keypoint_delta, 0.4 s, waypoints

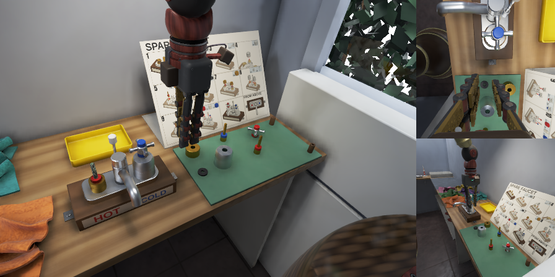R -22 333 433, 0 100 1, -53 -1 85, 24. Camera 1350, 5 62 78, 100 -9 0

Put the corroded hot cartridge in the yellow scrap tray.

R374448442500499499500500499
